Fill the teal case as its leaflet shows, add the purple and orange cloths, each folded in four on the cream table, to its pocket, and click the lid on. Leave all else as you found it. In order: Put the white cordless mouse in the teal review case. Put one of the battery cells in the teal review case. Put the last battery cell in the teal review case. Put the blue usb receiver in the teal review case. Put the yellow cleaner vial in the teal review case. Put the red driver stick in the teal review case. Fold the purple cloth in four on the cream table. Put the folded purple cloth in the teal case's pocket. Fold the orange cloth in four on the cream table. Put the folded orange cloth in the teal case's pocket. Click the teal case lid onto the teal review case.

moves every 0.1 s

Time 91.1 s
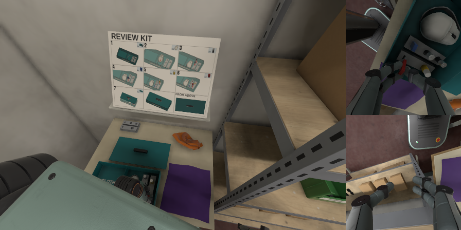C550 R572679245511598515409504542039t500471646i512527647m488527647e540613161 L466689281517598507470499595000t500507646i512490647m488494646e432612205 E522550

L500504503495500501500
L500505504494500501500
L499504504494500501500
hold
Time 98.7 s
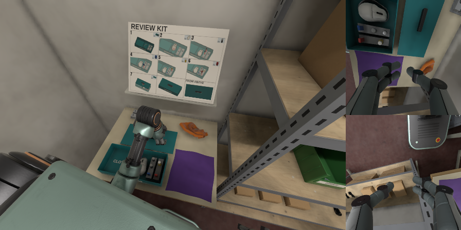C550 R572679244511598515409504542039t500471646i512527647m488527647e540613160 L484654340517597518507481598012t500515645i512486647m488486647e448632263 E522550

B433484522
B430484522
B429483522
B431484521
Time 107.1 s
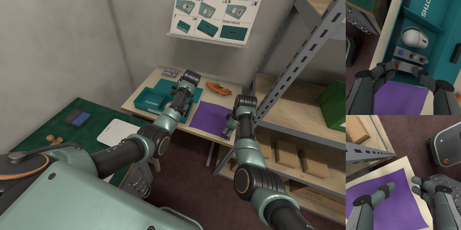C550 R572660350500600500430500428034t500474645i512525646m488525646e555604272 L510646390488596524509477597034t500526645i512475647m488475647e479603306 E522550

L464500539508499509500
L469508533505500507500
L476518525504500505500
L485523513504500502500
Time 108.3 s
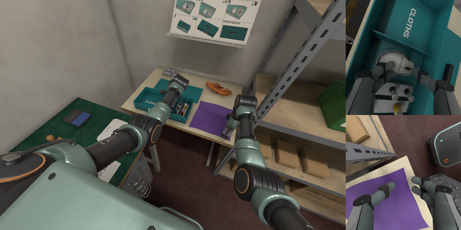C550 R572660350500600500431500428034t500474645i512525646m488525646e555604272 L492657407477591535512467594034t500526645i512475647m488475647e472598314 E522550

L497498499
L498498499
L499496499
L500487499499500499500
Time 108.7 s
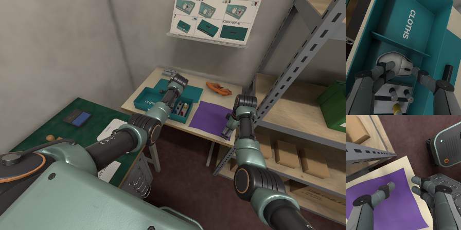C550 R572660350500600500430500428034t500474645i512525646m488525646e555604272 L491656408477591534512467594034t500526645i512475647m488475647e471598315 E522550

L502478497498500499500
L508472490497500498500
L516472482497500497500
L525481472498500496500
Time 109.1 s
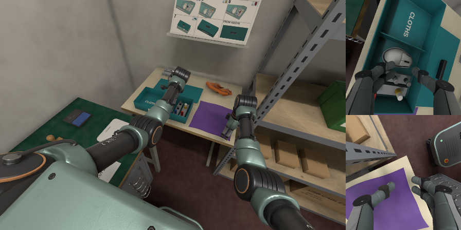C550 R572660350500600500430500428034t500474645i512525646m488525646e555604272 L496646403480593531511470595034t500526645i512475647m488475647e473599314 E522550

L532492464497500495500
L535498460495500494500
L535499461491500493500
L535500463486501490500
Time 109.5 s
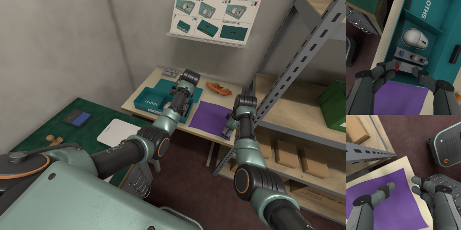C550 R572660350500600500431500428034t500474645i512525646m488525646e555604272 L509645389488596524509476597034t500526645i512475647m488475647e479604305 E522550

L533500465482501488500
L533502464482500488500
L531507465484500490500
L524518474490500495500
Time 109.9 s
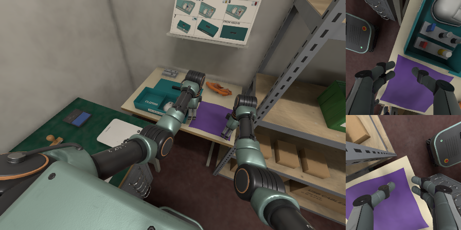C550 R572660350500600500430500428034t500474645i512525646m488525646e555604272 L524648373504600499507501600034t500526645i512475647m488475647e482602305 E522550

L515529484495500500500
L508532492500500503500
L503525497503500504500
L500514498
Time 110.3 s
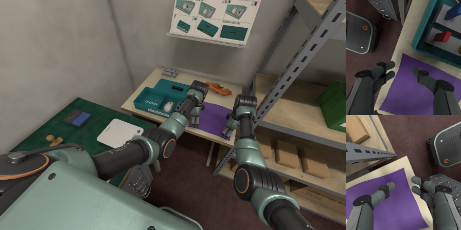C550 R572660350500600500431500428034t500474645i512525646m488525646e555604272 L527659370501600498507502600034t500526645i512475647m488475647e484602303 E522550

hold
L499499499501500500500
hold
hold
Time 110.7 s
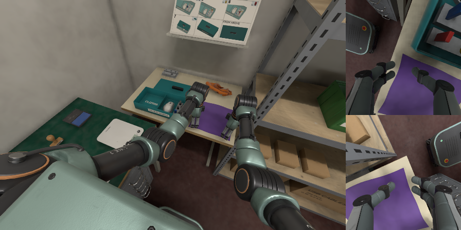C550 R572660350500600500431500428034t500474645i512525646m488525646e555604272 L527660370500600500507500600034t500526645i512475647m488475647e484602303 E522550

R500501500499500503500 L499503499
R501503500497500505500 L499508500
R502506499498500502500 L499512500
R501508498501500499500 L499512500
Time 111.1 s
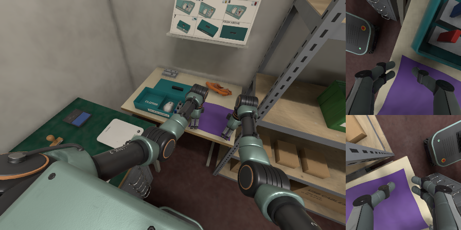C550 R572663350497600497431496428034t500474645i512525646m488525646e557602273 L527664370500600500507500600034t500526645i512475647m488475647e484602303 E522550

R500510498502500497500 L498510499
R500511498502500497500 L498509499
R499512498 L499507499
R500512499 L500506499
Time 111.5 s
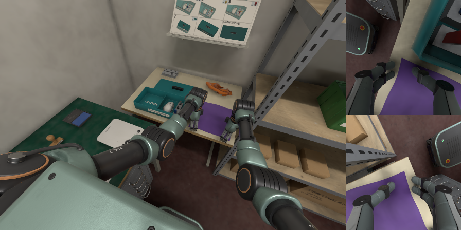C550 R573667350500600499430499428034t500474645i512525646m488525646e556604272 L527668371500600500507500600034t500526645i512475647m488475647e484602304 E522550

R500507499 L500503499
hold
hold
Lt500500501
Rt500502501i500496500m500496500 Lt500497501i500504500m500504500
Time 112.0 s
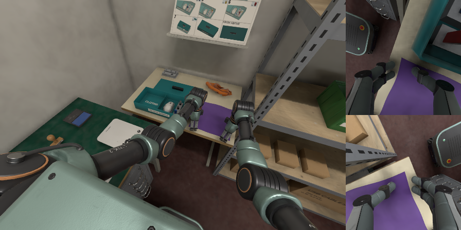C550 R573668351500600500430500428033t500475645i512525646m488525646e557604273 L527668371500600500507500600034t500526645i512475647m488475647e484601305 E522550

Rt500503501 Lt500496500i500505500m500505500
Rt500504500i500495500m500495500 Lt500495500m500505500
Rt500504500i500496500m500496500 Lt500495500i500505500m500505500
Rt500505500i500496500m500496500 Lt500495500i500505500m500505500
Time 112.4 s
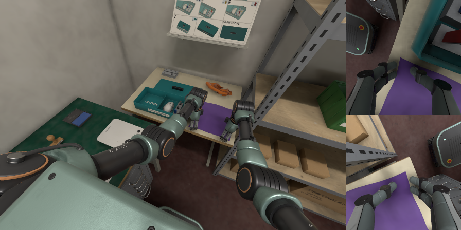C550 R573668351500600501430501428027t500477645i512521646m488521646e557604273 L527668371500600500507500600027t500523646i512478647m488479647e484601305 E522550

Ri500496500m500496500 Lt500495500i500505500m500505500
Rt500504500i500496500m500496500 Lt500494500i500505500m500505500
Rt500505500i500496500m500495500 Lt500494500i500505500m500505500
Ri500496500m500495500 Lt500494500i500505500m500505500
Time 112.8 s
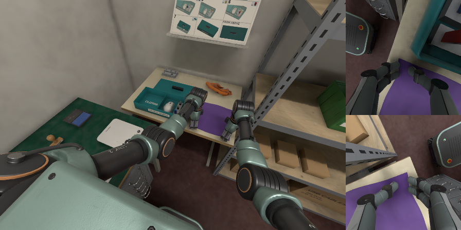C550 R573668351500600501430501428018t500481645i512516646m488516646e557604272 L527668372500600501507499600016t500518646i512485647m488486647e484602305 E522550

Rt500504500i500495500m500495500 Lt500494500i500505500m500505500
Rt500504500m500495500 Lt500493499i500505500m500505500
Rt500504500i500495500m500495500 Lt500493499i500505500m500506500
Rt500499500i500495500m500495500 Lt500493500i500506500m500506500
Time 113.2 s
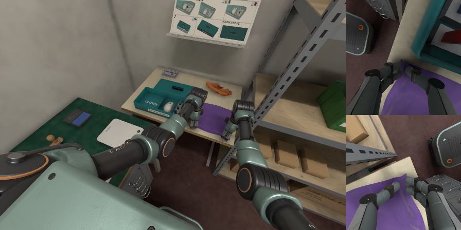C550 R573668351500600501430501428008t500485645i512511646m488510647e557604272 L527668371500600501507499600004t500512646i512490647m488491647e484602305 E522550

Ri500495500m500495500 Lt500494500i500506500m500506500
Ri500495500m500495500 Lt500494500i500506500m500506500
Ri500495500m500495500 Lt500499499i500508499m500506499
Ri500495500m500495500 Lt500496498i500504498m500503498
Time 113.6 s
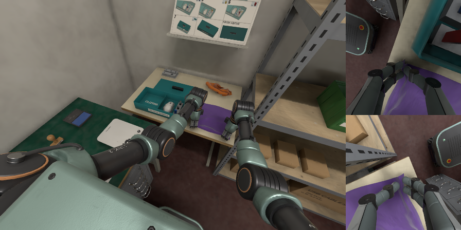C550 R573668351500600500430500428005t500483645i512505647m488505647e557604273 L527668371500600500507500600000t500509647i512493648m488495648e484601305 E522550

Ri500495500m500495500 Lt500489495i500509496m500508496
Rt500505499i500496498m500495498 Lt500483492i500512494m500512494
Rt500512496i500492496m500491495 Lt500480491i500515493m500515493
Rt500517493i500489494m500488493 Lt500481491
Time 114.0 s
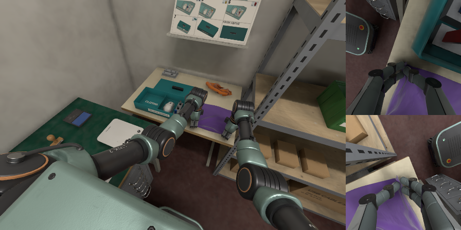C550 R573668351500600500431500428000t500485644i512501646m488502646e557604273 L527668371500600500507500600000t500508646i512495647m488495647e484601305 E522550

hold
hold
hold
R500492498499500503500 L499492498497500498500
R500481498499500506500 L499481498495500497500
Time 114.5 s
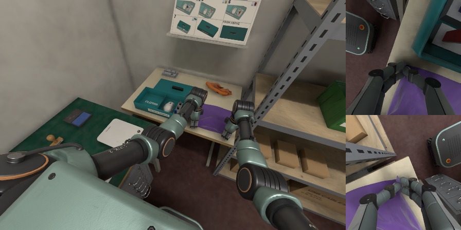C550 R573668350498600500431498428000t500487644i512501646m488502646e557604272 L527667371501600499507501600000t500507646i512495647m488495647e483601305 E522550

R500470499500500506500 L499471499496500496500
R499467497501500505500 L499467496497500496500
R497465493503500505500 L497465493499500494500
R497464490506500506500 L496464491500500491500
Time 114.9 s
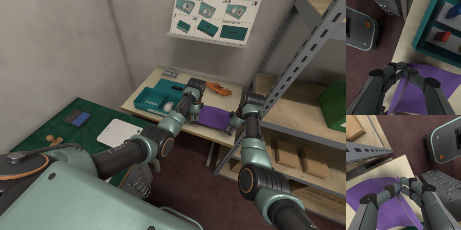C550 R572655349490600502431494428000t500487644i512501646m488502646e558605271 L527655369508600494508505600000t500506646i512495647m488495647e482603304 E522550

R497464488510501508500 L494465489501499488500
R497463486513501510500 L493463487502499484500
R497462484516500509500 L492462485505499482500
R496460482519500507500 L491460484507498481500
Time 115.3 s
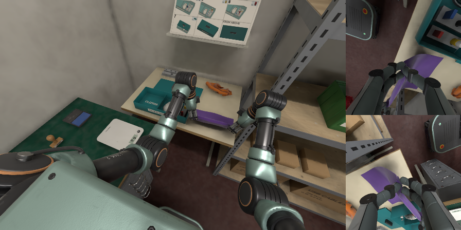C550 R571640344479596519431499428000t500487644i512501646m488502646e558613263 L525640365529596499507499600000t500506646i512495647m488495647e476612298 E522550

R494459479520501507500 L490459480508498481500
R493459476520501507500 L490458477509498481500
R492459475521501506500 L489459474510498481500
R492461475521502504500 L490461474511498482500
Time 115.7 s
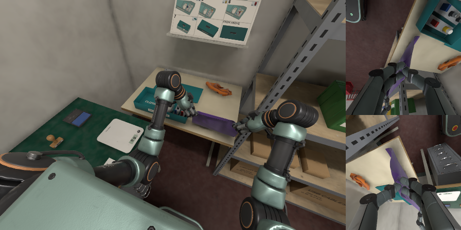C550 R568623336471584547429514431000t500487644i512501646m488502646e559622251 L522623357553584512501485599000t500506645i512495647m488495647e468621289 E522550

R492468479518502502500 L492469478511498485500
R494478486513502500500 L494478484509498490500
R497489493507501500500 L497488492
R499496498
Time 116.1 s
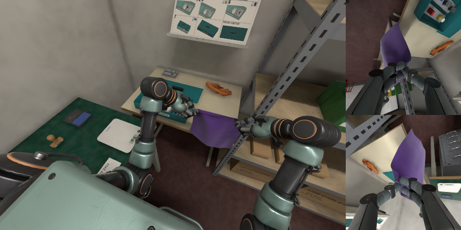C550 R566613331472572563427527437000t500487644i512501646m488502646e558626243 L519613350565572523496473596000t500506645i512495647m488495647e464625283 E522550

L500500500500500500500
hold
L499499499
hold
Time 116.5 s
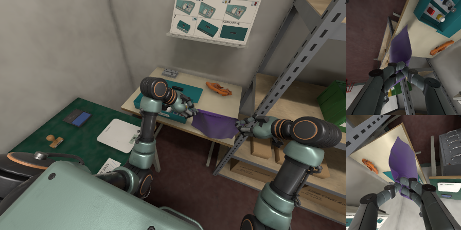C550 R566613331472572563427526437000t500487644i512501646m488502646e558626242 L519613350565573523496473596000t500506645i512495647m488495647e464625282 E522550

hold
hold
R500499500
L500500499
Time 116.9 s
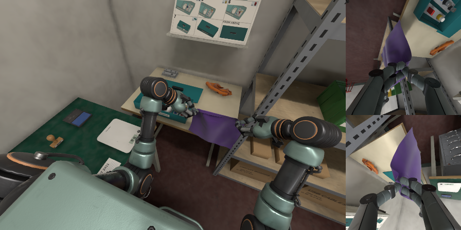C550 R566613331472572563427526437000t500487644i512501646m488502646e558626243 L519613350565573523496473596000t500506645i512495647m488495647e464625282 E522550

hold
hold
hold
hold
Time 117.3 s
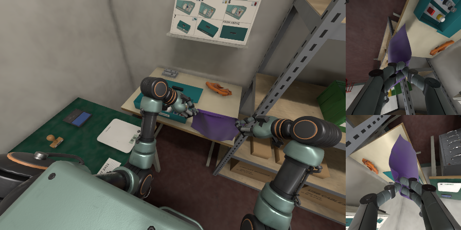C550 R566613331472572563427526437000t500487644i512501646m488502646e558626243 L520613350565573523496473596000t500506645i512495647m488495647e464625282 E522550

hold
hold
hold
hold
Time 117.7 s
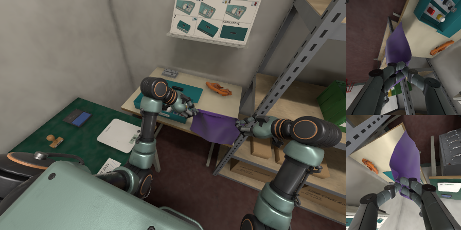C550 R566613331472572563427526437000t500487644i512501646m488502646e558626243 L520613350565573523496473596000t500506645i512495647m488495647e464625282 E522550

hold
hold
hold
hold
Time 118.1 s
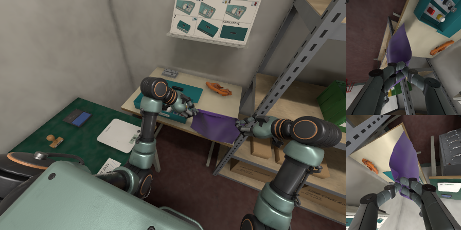C550 R566613331472572563427526437000t500487644i512501646m488502646e558626243 L520613350565573523496473596000t500506645i512495647m488495647e464625282 E522550

hold
hold
hold
hold
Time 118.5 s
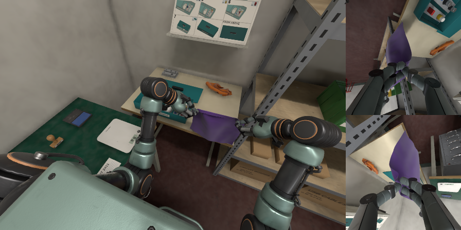C550 R566613331472572563427526437000t500487644i512501646m488502646e558626243 L520613350565573523496473596000t500506645i512495647m488495647e464625282 E522550

hold
hold
hold
hold
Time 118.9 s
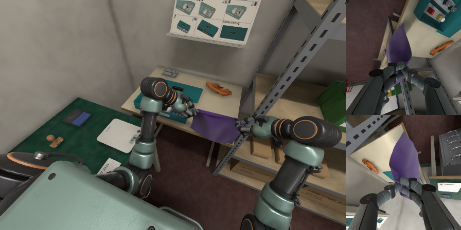C550 R566613331472572563427526437000t500487644i512501646m488502646e558626243 L520613350565573523496473596000t500506645i512495647m488495647e464625282 E522550

hold
R499510497 L499510498496501502500
R499522497499500500500 L499521499493502504500
R501532504494499500500 L502531505493502504500
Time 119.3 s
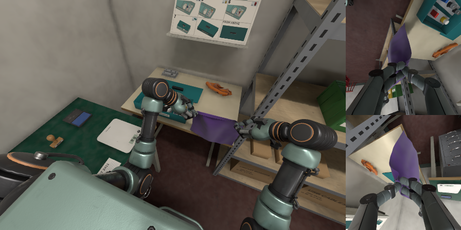C550 R565617330472573562427526437000t500487644i512501646m488502646e557627240 L519617350563575519498478597000t500506645i512495647m488495647e463625282 E522550

R505533515489498500500 L506533514496501504500
R510528528487499498500 L511530526497500507500
R515520537487500495500 L516521535498500512500
R516511543486500491500 L520511541498499517500
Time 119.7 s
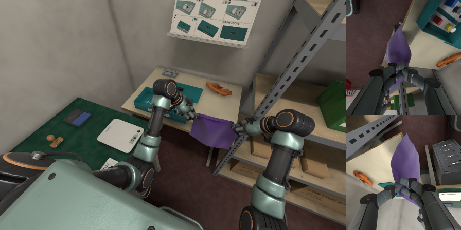C550 R569628338472581551429518432000t500487644i512501646m488502646e559622250 L523629358557581514500483599000t500506646i512495647m488495647e467622288 E522550

R516505544485501488500 L521504542498499520500
R515503543486502486500 L521502541500498520500
R514506541489502485500 L520505540503498518500
R514509540493503482500 L519508538506498514500
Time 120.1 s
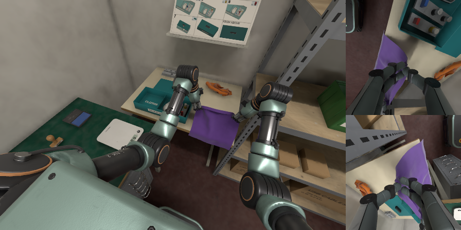C550 R576633358489594531431515429000t500487644i512501646m488502646e559607269 L532633377530594514503485599000t500506646i512496647m488495647e480606302 E522550

R514511540497503480500 L518510537509498509500
R512514535500503482500 L515514533510498505500
R510516531501503485500 L513515530511498501500
R510519528504502487500 L512517528512498499500
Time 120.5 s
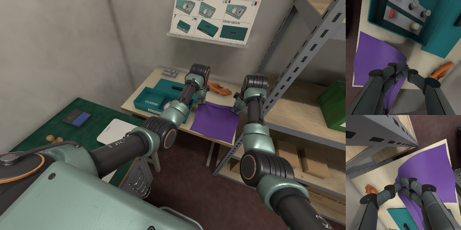C550 R582639373514595527434529431000t500487644i512501646m488501646e558594279 L538639392521594526503473596000t500506645i512496647m488495647e485595309 E522550

R512520529510501489500 L512519528512499496500
R512520526515500491500 L511519527512499495500
R511518523518500492500 L510517525513499494500
R508515518517500493500 L508513520512499494500
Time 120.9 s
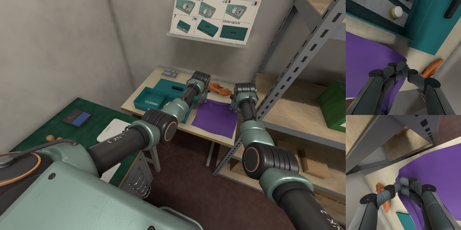C550 R587646384526588540438547437000t500487644i512501646m488501646e559590281 L543646402525589539500460591000t500506645i512496647m488495647e485590313 E522550

R506510512514500495500 L505509513510499495500
R503507507511499496500m500489495 L503505508507500497500
L501502502
R500500499
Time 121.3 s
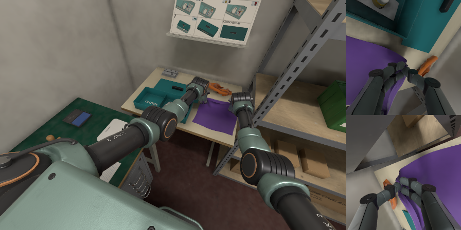C550 R589650390531578555443561446000t500487644i512500646m488501646e558594279 L546650409529582549498449586000t500506645i512496647m488495647e485588314 E522550

hold
hold
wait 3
R500498497
R500498496
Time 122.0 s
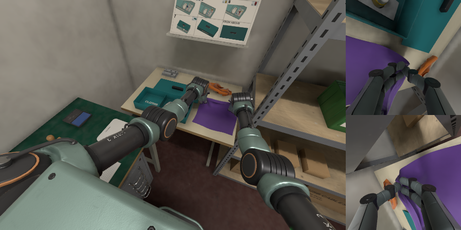C550 R589650390531577555443562446000t500487644i512500646m488501646e558594279 L546650409529582549498449586000t500506645i512496647m488495647e485588314 E522550

hold
hold
R499498498
hold
R498497495497501501500 L498497494499499502500
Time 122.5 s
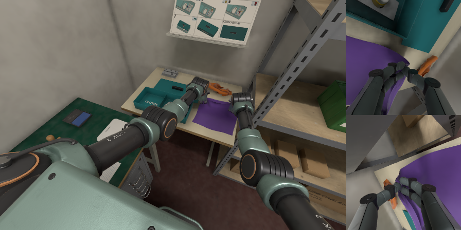C550 R589650389531577555443562446000t500487644i512500646m488501646e558595279 L546650409529582549498449586000t500506645i512496647m488495647e485588314 E522550

R496494489492501503500 L495494488497499505500
R493492481487500506500 L491493479494499508500
R490492472484500508500 L486494472490499510500
R489498465484500510500 L482499467487499510500
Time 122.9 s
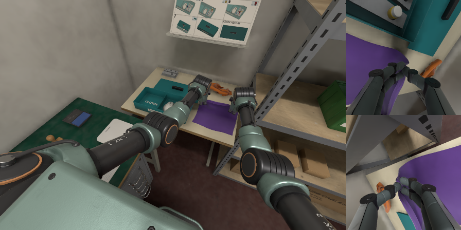C550 R587648382525587541438548437000t500487644i512500646m488501646e558594279 L542648402520588542501456590000t500506645i512496647m488495647e486592310 E522550

R489508461488499511500 L480507466486499508500
R490518462489499511500 L479518467486500507500
R490524468488500509500 L482524473487500505500
R492525477488500507500 L486527479489500505500
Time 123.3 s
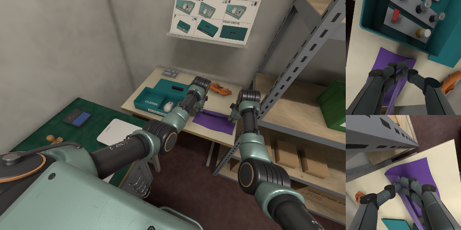C550 R582654368511596526433527430000t500487644i512500646m488501646e558601275 L535654389511596525504474597000t500506645i512496647m488495647e485598307 E522550

R494526481490500505500 L488527483491500504500
R496524485492501503500 L491523486493500503500
R497520487495501502500 L492520488496500502500
R499513491 L494513492498500502500
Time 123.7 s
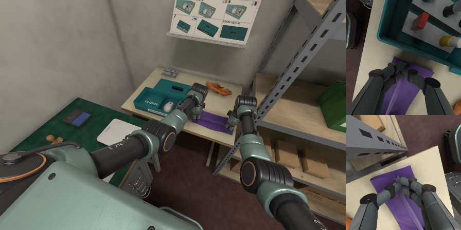C550 R579664362506599515432515428000t500487644i512500646m488501646e559600275 L532665382507599515505485599000t500506645i512496647m488495647e484598307 E522550

L496507496
R502500498500500499500
hold
hold
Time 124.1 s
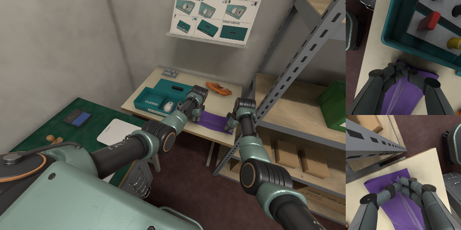C550 R578667361505599514432514428000t500487644i512500646m488501646e559601274 L531667381506599514506486599000t500506646i512496647m488495647e484598307 E522550

hold
Rt500511495i500493496m500491495 Lt500486493i500510495m500513494
Rt500503498i500504499m500502498 Lt500498497i500500498m500501497
Rt500494501i500516501m500515500 Lt500511500i500488500m500489499
R502499499t500491502i500520502m500518501 Lt500516500i500484500m500485499
Rt500490502i500517501m500517501 Lt500516501i500484501m500484501
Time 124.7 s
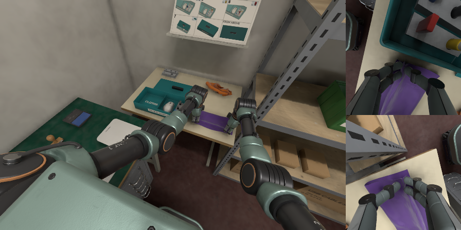C550 R579667361506599514432514428012t500483644i512512646m488512646e559601274 L531667382506599514506486599010t500514645i512487646m488487646e484598307 E522550

Rt500495501i500509500m500509500 L499498499t500508500i500491500m500491500
Ri500503500m500504500 Li500497500m500497500
hold
hold
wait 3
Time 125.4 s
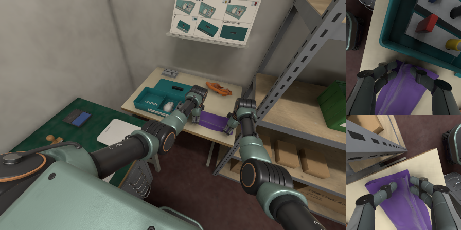C550 R579667361506599514432514428026t500478645i512521647m488521646e559601274 L531667382506599514506486599026t500522645i512479647m488479646e484598307 E522550

R499494498 L499493498500500499500
R499487497500500502500 L498484496499500498500
R498479494500500504500 L496474492497500496500
R498473490501500505500 L492468486495500495500
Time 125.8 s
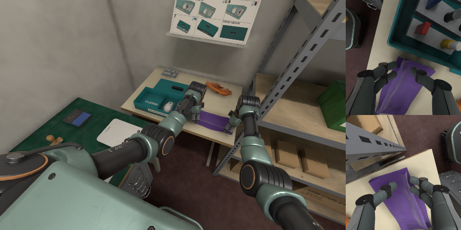C550 R578661359502599514432512428026t500478645i512521647m488521646e559602273 L530660380510599511505488599026t500522645i512479647m488479646e483601305 E522550

R495472484500499507500 L489467479493499495500
R492471478499499508500 L484469473492496496500
R491476476498499507500 L482478478492488497500
R492483479498500505500 L483489491494478499500
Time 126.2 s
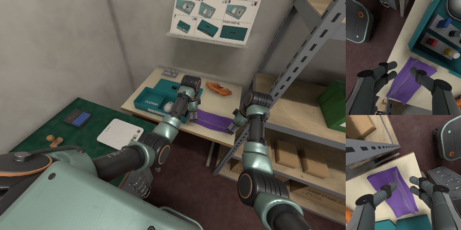C550 R575650352493599513432505427026t500478645i512521647m488521646e558608269 L524649372515599503493498600026t500522645i512479647m488479646e480608301 E522550

R494490486498500503500 L484496502496470501500
L484499506496468502500
L484500506496468502500
L484499505497469502500
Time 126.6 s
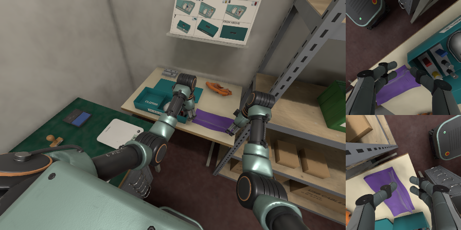C550 R574649349491599512431502427026t500478645i512521647m488521646e557609267 L518649374511599503450503587026t500522645i512479647m488479646e477608302 E522550

R500498499 L484498505497469502500
L484498505497468502500
L484498505497468502500
L485498505497469502500
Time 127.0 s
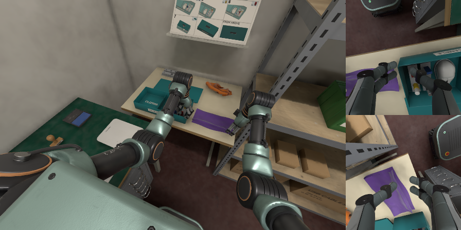C550 R574649349491599512431502427026t500478645i512521647m488521646e557609268 L512649376507600503420504560026t500522645i512479647m488479646e474608304 E522550

L485498505497469501500
L485498505497469501500
L485499505497472502500
L488499504497478501500
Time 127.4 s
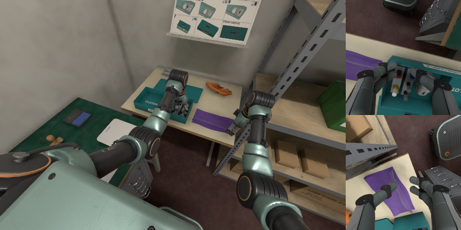C550 R574649349491599512431502427026t500478645i512521647m488521646e557609268 L505649379503600500402503517026t500522645i512479647m488479646e471607307 E522550

L494499501498487501500
L497498500
L500498499500499500500
hold
hold
